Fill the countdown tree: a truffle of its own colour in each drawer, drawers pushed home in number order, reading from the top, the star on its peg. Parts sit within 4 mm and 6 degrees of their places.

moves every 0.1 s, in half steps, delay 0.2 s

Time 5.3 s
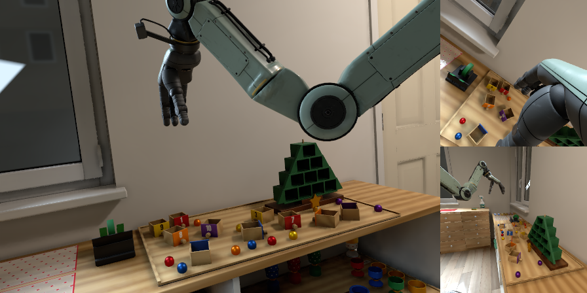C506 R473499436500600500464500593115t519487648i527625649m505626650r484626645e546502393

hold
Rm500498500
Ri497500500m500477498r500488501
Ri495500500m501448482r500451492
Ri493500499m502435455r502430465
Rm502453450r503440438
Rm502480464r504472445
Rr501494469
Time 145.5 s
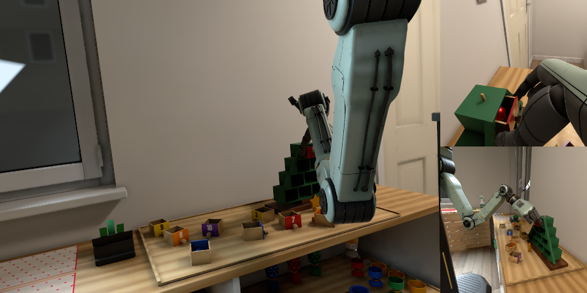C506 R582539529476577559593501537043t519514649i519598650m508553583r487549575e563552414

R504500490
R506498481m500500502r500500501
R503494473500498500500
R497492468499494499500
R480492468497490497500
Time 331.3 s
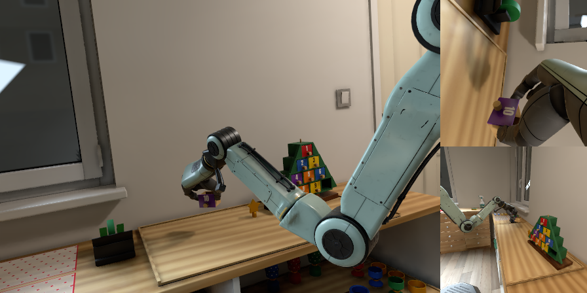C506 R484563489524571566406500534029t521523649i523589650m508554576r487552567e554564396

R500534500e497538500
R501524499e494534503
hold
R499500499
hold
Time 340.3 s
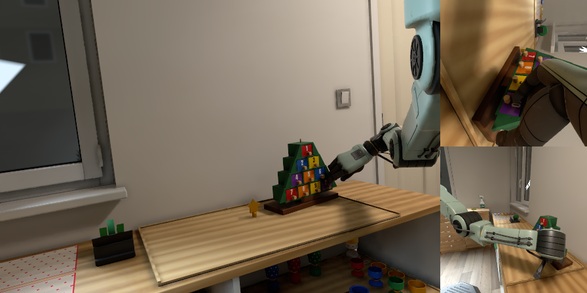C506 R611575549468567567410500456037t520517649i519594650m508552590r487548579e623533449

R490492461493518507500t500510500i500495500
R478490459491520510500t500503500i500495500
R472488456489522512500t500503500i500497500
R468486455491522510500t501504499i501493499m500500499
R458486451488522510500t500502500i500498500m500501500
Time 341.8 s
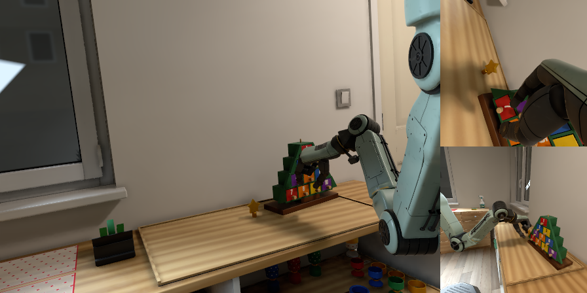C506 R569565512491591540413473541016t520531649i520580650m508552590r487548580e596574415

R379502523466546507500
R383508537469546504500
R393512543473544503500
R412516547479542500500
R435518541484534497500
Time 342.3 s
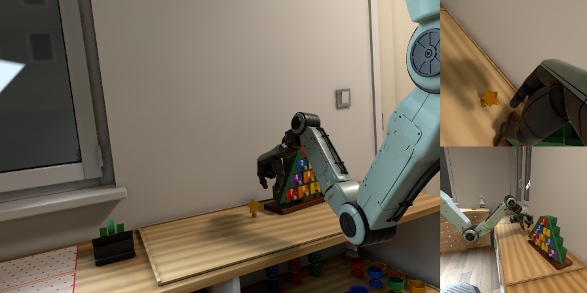C506 R536566517496599511441488580016t520531649i520580650m508552590r487548580e577568423

R462516527490522496500
R482512514496512496500
hold
R500500503
R501500501
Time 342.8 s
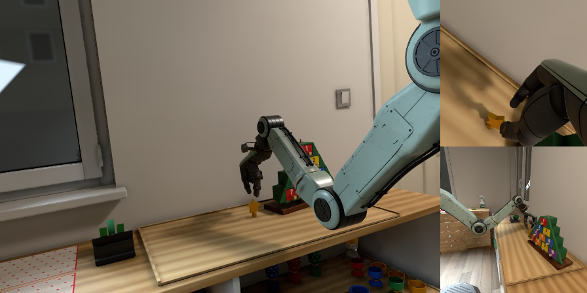C506 R523570524500600500461500592016t520531649i520580650m508552590r487548580e565560430

hold
hold
R500508500
R500520500
R500532500
R500538500
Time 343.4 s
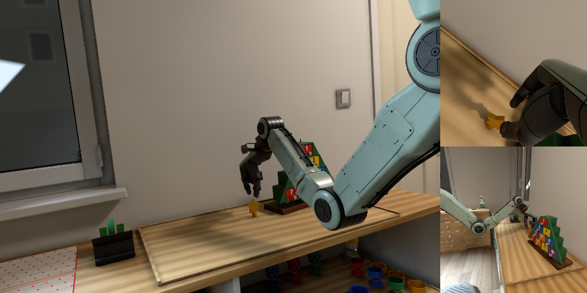C506 R524571524500600500461500592016t520531649i520580650m508552590r487548580e565560430

R501534499499500501500
R501526499
R500520500
R500518500
hold
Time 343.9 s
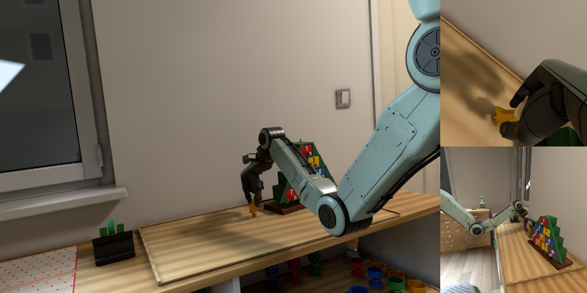C506 R524580524500600500461500592016t520531649i520580650m508552590r487548580e566563427

hold
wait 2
Rt500503500i500498500
Rt500506500i501494500
Rt500506500
Rt500505500i501494500
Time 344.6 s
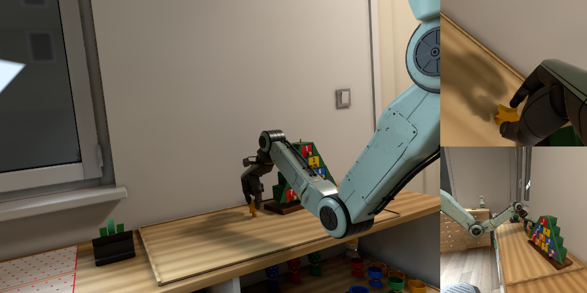C506 R524582524500600500461500592016t520532649i520580650m508552590r487548580e566564426

Rt500505500i501494500
Rt499505500i500495500
Rt499505500i500494500
Rt500505500i500494500
Rt500506500i501494500
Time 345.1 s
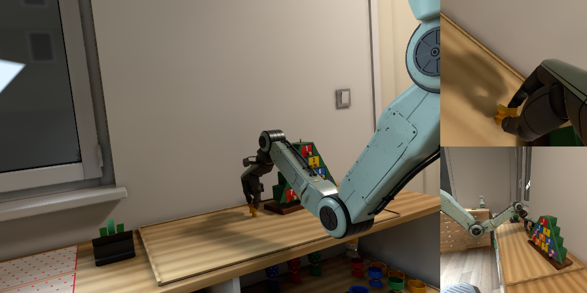C506 R524582524500600500461500592002t520540649i522571650m508552590r487548580e566564426

Rt501504498i501496498m500500499
Rt501509497i501492497m500500497r500500497
Rt502513495i502487495m500499496r500500496
Rm500500496
R500490500t501513496i502486495m500500496r500500497
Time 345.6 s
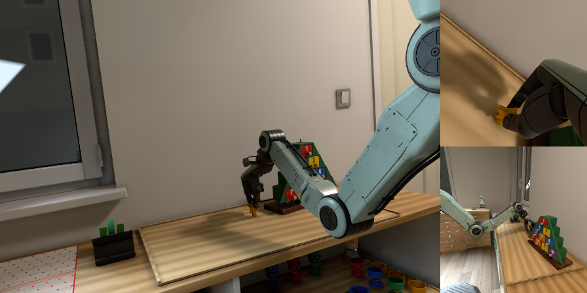C506 R524581524500600500461500592000t519543649i522568650m508552589r487548579e566564426

R500476500m500500496r500500497
R507456504500502500500t502513496m500500496r500500497
R517440508500506500500m500500496r500501497
R535420515500508500500m500500496r500501497
R548406519500508500500
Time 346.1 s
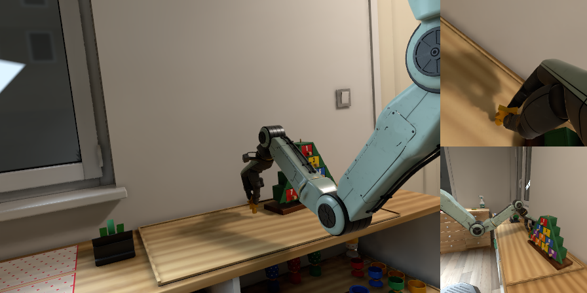C506 R524576524500600500461500592000t519544648i522567650m508552582r487549573e566562428

R553396519500506500500m500501497r500501497
R553392519
R556392519
R562396521499498499500m500501498r500501498
R568402524499494499500
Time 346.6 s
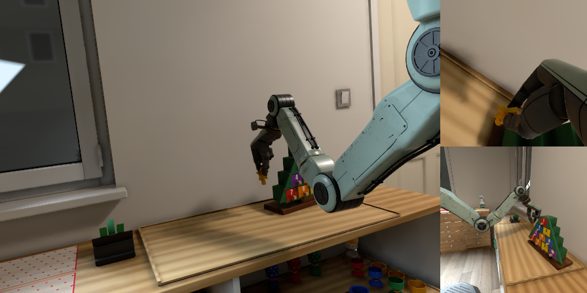C506 R537550529499600501467499594000t519544648i522567650m508553577r487550569e568551440

R574408529500492500500
R581416533500490500500
R585424537500488500500
R587434538500490500500
R582448537500490500500
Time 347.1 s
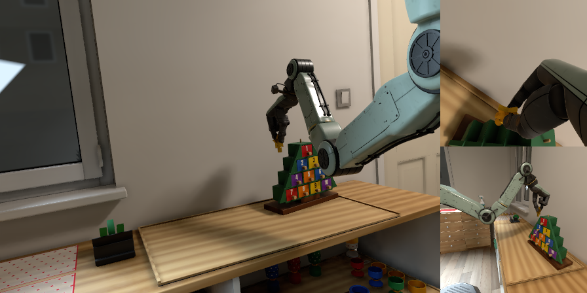C506 R556524536500600500461500592000t519544648i522567650m508554575r487551567e578533455

R568466532500490500500
R549482523500492500500
R525502512
R507516504
hold
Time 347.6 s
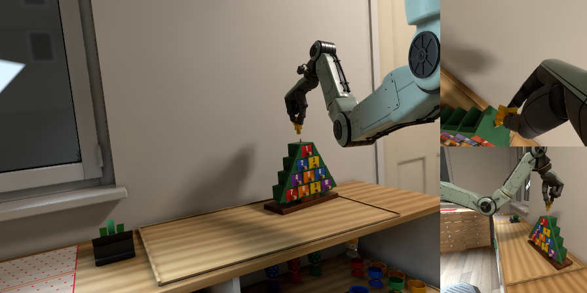C506 R576512545500600499452501588000t519544648i522567650m508554575r487551567e592517463

R499504499
R500500500
hold
hold
R499502499503504500500
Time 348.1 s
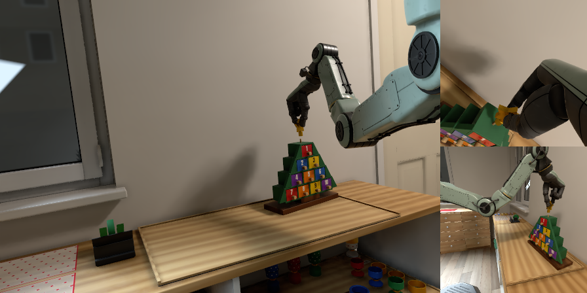C506 R577514546500600500452500588000t519544648i522567650m508554575r487551567e593518462

R499506499506508503500
R500508497506510503500
R501508499503510503500
R500508500501506501500
R500510500
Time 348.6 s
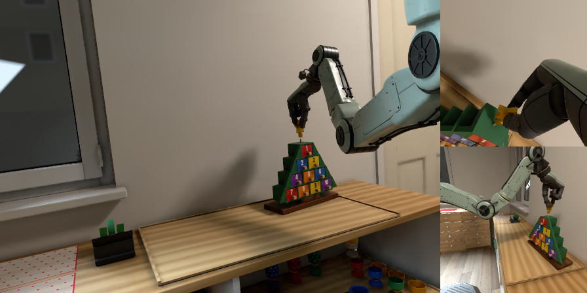C506 R577515546499600503458497591000t519544648i522567650m508554575r487551567e593522461

R500510500
R500510500
R500510500
R500510500
R500510500
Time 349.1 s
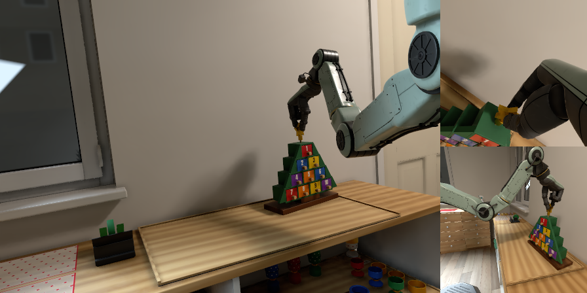C506 R577518546498600503459496591000t519544648i522567650m508554575r487551567e592524460

R500510500
R501506499
hold
hold
R499500499
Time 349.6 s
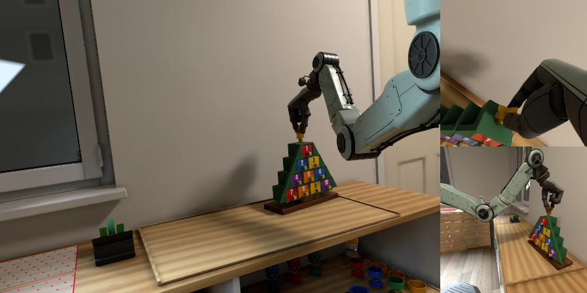C506 R577521546498600503459496591000t519544648i522567650m508554575r487551567e592526459

Rt503510497i502490496
Rt501503499i501497499
Rt500499500i500501500
hold
Rt500499500i500501500
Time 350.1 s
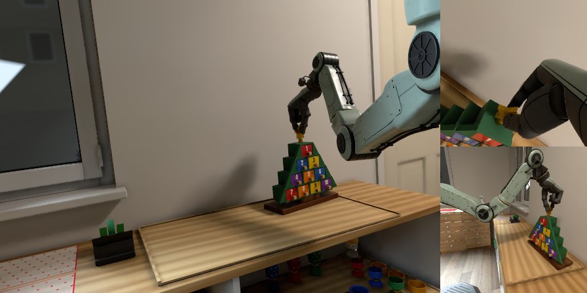C506 R577521546498600503459496591000t519543649i522568650m508554575r487551567e592526459

Ri500501500
Rt500497500i499503500
Rt500493500i499507500m500498503r500499504
Rt500491500i498509500m500499505r500497507
Rt500492500i499509500m500499510r500497508
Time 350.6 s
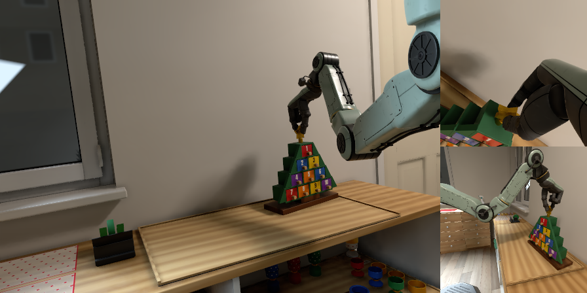C506 R577521546498600503459496591003t519540649i521571650m508554575r487551567e592526459

Rr500499507
Rm500500504r500500506
Rm500500503
hold
R500498500m500500503
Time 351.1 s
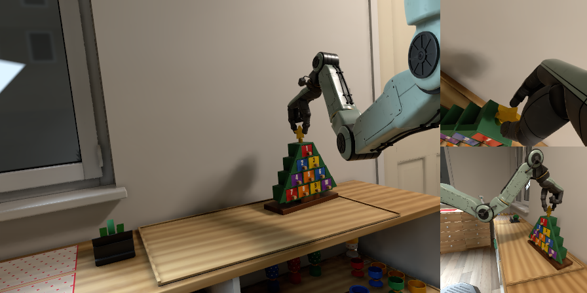C506 R577521546498600503459496591016t519531649i520581651m508553585r487548578e592526459

R500490500m499500503
R500482500
R500478500
R500476500
R499472499
R499468499
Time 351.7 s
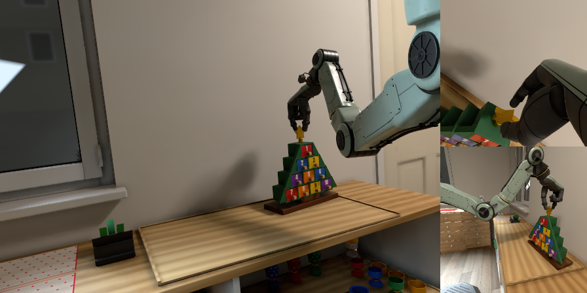C506 R577517546498600503459496591016t519531649i520581651m508552589r487548579e592524460

R501458499
R501450499
R500456500
R499470499
R499486499
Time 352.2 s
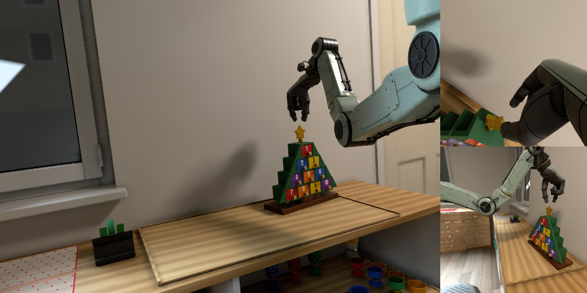C506 R577507546498600504459496591016t519531649i520581651m507552589r487548579e593516463

R500496500
hold
hold
hold
hold
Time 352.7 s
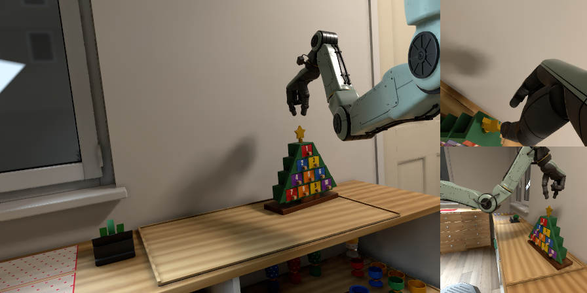C506 R577503546498600503459496591016t519531649i520581651m507552589r487548579e593513464

hold
hold
hold
hold
hold
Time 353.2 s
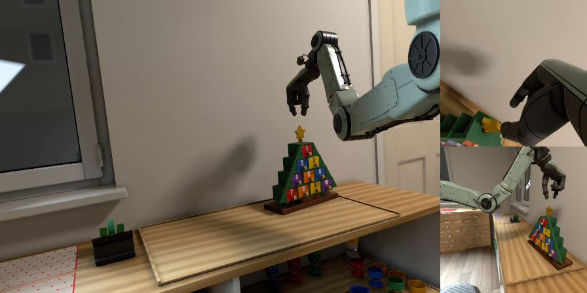C506 R577503546498600503459496591016t519531649i520581651m507552589r487548579e593513464

done
